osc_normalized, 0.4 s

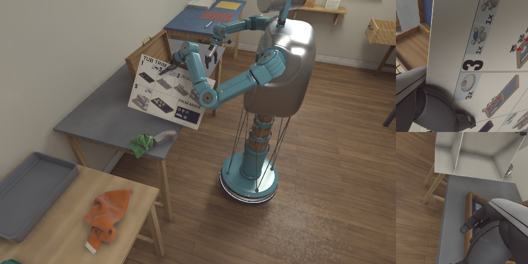R 420 -227 1012, -7 -12 -99, 48 86 -14, 40, tips 15 9 125, 15 84 125, 7 44 74. L 598 182 1138, 69 54 -48, -32 83 46, 0, tips 15 -36 125, 21 -47 124, 5 -47 123. Base. Camera 63 1240 1824, 21 -69 -69, -95 -30 1

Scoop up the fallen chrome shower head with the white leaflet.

[0.000, 0.000, 0.000, 0.000, 0.000, 0.000, 0.18, 0.000, 0.000, 0.000, 0.000, 0.000, 0.000, 0.000, 0.000, 0.000, 0.000, 0.000, 0.000, 0.000, 0.000, 0.000, 1.00, 0.000, 0.000, 0.000, 0.000, 0.000, 0.000, 0.000, 0.000, 0.000, -0.012, -0.002, 0.000]
